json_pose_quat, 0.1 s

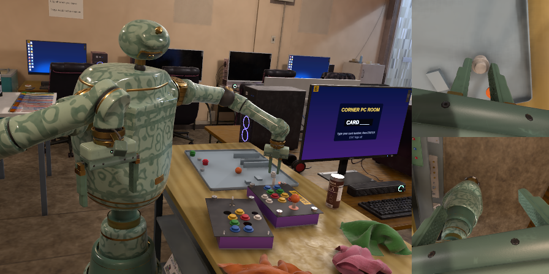R 274 -435 1111, 0 1 -100, -40 -92 -1, 110. L 445 557 877, 0 0 -100, 98 17 0, 26. Base. Camera 742 -1028 1463, -37 89 -27, 91 40 7
{"right": {"position": [0.274, -0.435, 1.111], "rotation": [0.005, -0.979, 0.202, -0.001], "gripper": 0.110}, "left": {"position": [0.445, 0.557, 0.877], "rotation": [0.000, -0.643, -0.766, -0.001], "gripper": 0.026}, "base": [0.000, 0.000, 0.000]}

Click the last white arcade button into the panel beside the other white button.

{"right": {"position": [0.274, -0.436, 1.111]}, "left": {"position": [0.445, 0.557, 0.878], "gripper": 0.000}}
